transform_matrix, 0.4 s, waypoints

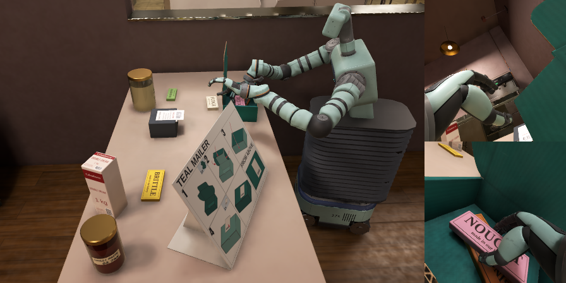R 615 107 35, -10 30 -95, 94 33 1, 45, tips 13 10 105, 18 68 105, 3 68 104. L 701 340 224, 88 -12 -47, -48 -27 -83, 54, tips 12 -6 105, 18 -72 105, 3 -73 106. Base. Camera 457 1556 851, 17 -79 -59, -98 -20 -1
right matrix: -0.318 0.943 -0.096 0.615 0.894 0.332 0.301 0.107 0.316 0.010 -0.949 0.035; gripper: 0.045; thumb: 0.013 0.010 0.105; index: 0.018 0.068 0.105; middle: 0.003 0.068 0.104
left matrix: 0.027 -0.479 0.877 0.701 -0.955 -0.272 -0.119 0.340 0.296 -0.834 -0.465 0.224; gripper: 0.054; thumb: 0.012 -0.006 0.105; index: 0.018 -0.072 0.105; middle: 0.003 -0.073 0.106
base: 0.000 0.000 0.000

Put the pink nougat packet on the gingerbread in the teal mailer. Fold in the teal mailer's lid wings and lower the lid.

right matrix: -0.318 0.943 -0.097 0.615 0.894 0.332 0.300 0.107 0.315 0.008 -0.949 0.034; gripper: 0.030; thumb: 0.014 0.023 0.103; index: 0.018 0.056 0.103; middle: 0.003 0.067 0.104
left matrix: 0.028 -0.472 0.881 0.721 -0.955 -0.274 -0.116 0.340 0.297 -0.838 -0.458 0.223; index: 0.018 -0.073 0.105; middle: 0.003 -0.072 0.105
